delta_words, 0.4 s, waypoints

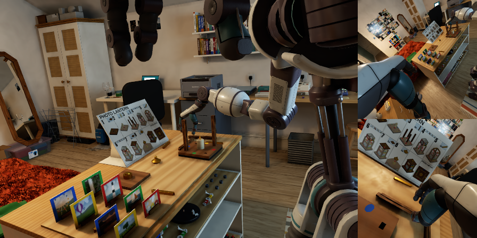R 19 487 1547, -1 100 -1, -88 0 48, 32, tips 21 31 153, 34 84 154, 9 84 154. L -5 -4 255, 0 100 0, 59 0 -81, 119, tips 22 14 152, 30 -130 154, 6 -130 154. Base. Camera 568, -2 25 97, 100 8 0

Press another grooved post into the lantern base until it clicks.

R left 1 down 6 tipaway 0 open 1t500500500m500500500 L right 0 B500500500
